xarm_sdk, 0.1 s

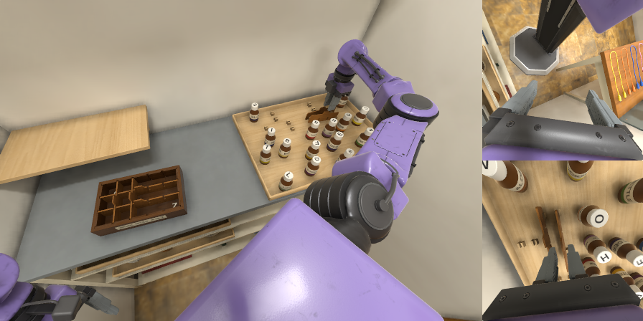R 315 -778 104, 0 0 -100, -90 43 0, 22. L 239 200 165, -50 1 -86, -54 77 32, 94. Base. Head -44 55. Camera 102 -50 640, 41 -40 -82, -69 -72 0
right.set_servo_cartesian([315.0, -777.5, 104.4, 179.8, -0.1, -115.2])
right.set_gripper_position(199)
left.set_servo_cartesian([239.2, 199.7, 165.4, 159.6, -22.7, -136.7])
left.set_gripper_position(850)
base.move(0.0, 0.0, 0.0)
head.move(-44.0, 55.2)

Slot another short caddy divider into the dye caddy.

right.set_servo_cartesian([315.0, -777.7, 96.1, 180.0, -0.2, -115.1])
left.set_servo_cartesian([239.2, 199.8, 165.4, 159.6, -22.7, -136.7])
